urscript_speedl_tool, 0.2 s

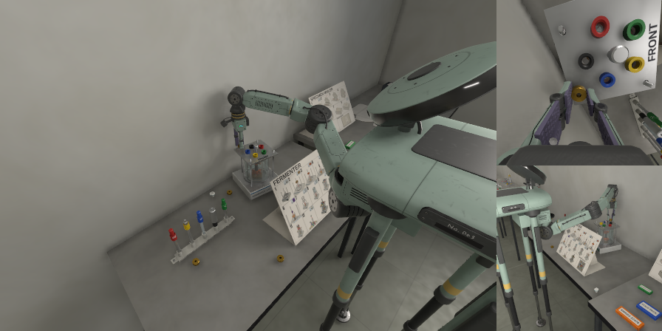R -67 625 985, 0 100 0, 28 0 -96, 24. Base. Camera 862, -3 61 79, 100 4 0

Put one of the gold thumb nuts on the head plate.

speedl(in_tool([-0.001, -0.001, -0.001, -0.01, 0.00, -0.80]), a=5)
rq_move(172)
set_base([0.000, 0.000, 0.00])
